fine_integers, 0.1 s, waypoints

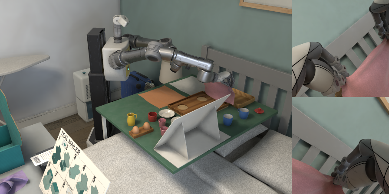R 845 -400 174, 53 23 -82, 75 33 58, 0, tips 18 47 135, 27 54 136, 4 52 135, -11 51 132. L 716 -264 182, 45 12 -88, -86 -21 -47, 0, tips 19 -54 130, 28 -62 136, 5 -59 135, -11 -54 132. Base. Camera 449 -2114 978, -8 88 -47, 100 8 -1
84540,-40045,17382,14799,22735,7242,0,1784,4663,13463,2683,5424,13579,400,5175,13474,-1120,5074,13152,71551,-26354,18231,-21490,16762,-4138,0,1949,-5415,13013,2811,-6174,13623,491,-5872,13470,-1116,-5422,13159,0,0,0

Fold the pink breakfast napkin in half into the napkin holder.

84644,-39966,17403,14824,22837,7161,0,2318,8717,11162,1786,2963,12287,551,4079,12837,-1120,5093,13162,71634,-26263,18278,-21496,16755,-4135,0,2238,-8052,11423,2103,-3779,12485,532,-4754,12891,-1119,-5510,13161,23,12,6
